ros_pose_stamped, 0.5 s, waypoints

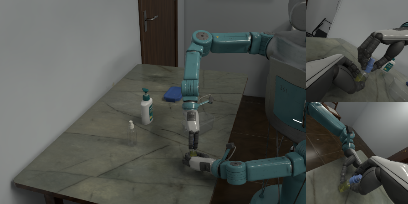R 581 -59 87, 0 -1 -100, 50 86 0, 16, tips 13 30 124, 22 62 126, 4 60 124. L 581 -52 38, -28 -91 -31, -96 30 0, 22, tips 16 -28 124, 20 -66 125, 4 -65 124. Camera 1168 910 866, -35 -81 -46, -91 42 -4
right_pose: {position: {x: 0.5805, y: -0.0586, z: 0.0866}, orientation: {x: 0.260, y: 0.966, z: -0.002, w: 0.003}}
right_gripper: {position: 0.0160}
right_thumb: {thumb_x: 0.0131, thumb_y: 0.0301, thumb_z: 0.1243}
right_index: {index_x: 0.0216, index_y: 0.0615, index_z: 0.1262}
right_middle: {middle_x: 0.0044, middle_y: 0.0605, middle_z: 0.1243}
left_pose: {position: {x: 0.5813, y: -0.0518, z: 0.0383}, orientation: {x: 0.482, y: -0.651, z: 0.347, w: 0.472}}
left_gripper: {position: 0.0225}
left_thumb: {thumb_x: 0.0157, thumb_y: -0.0283, thumb_z: 0.1239}
left_index: {index_x: 0.0203, index_y: -0.0664, index_z: 0.1253}
left_middle: {middle_x: 0.0039, middle_y: -0.0652, middle_z: 0.1243}

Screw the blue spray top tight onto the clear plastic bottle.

right_pose: {position: {x: 0.5790, y: -0.0584, z: 0.0861}, orientation: {x: 0.528, y: 0.849, z: 0.002, w: -0.001}}
right_gripper: {position: 0.0009}
right_thumb: {thumb_x: 0.0193, thumb_y: 0.0449, thumb_z: 0.1203}
right_index: {index_x: 0.0206, index_y: 0.0496, index_z: 0.1221}
right_middle: {middle_x: 0.0038, middle_y: 0.0579, middle_z: 0.1234}
left_pose: {position: {x: 0.5813, y: -0.0518, z: 0.0381}, orientation: {x: 0.483, y: -0.651, z: 0.347, w: 0.472}}
left_gripper: {position: 0.0075}
left_thumb: {thumb_x: 0.0188, thumb_y: -0.0515, thumb_z: 0.1158}
left_index: {index_x: 0.0206, index_y: -0.0492, index_z: 0.1199}
left_middle: {middle_x: 0.0042, middle_y: -0.0591, middle_z: 0.1222}
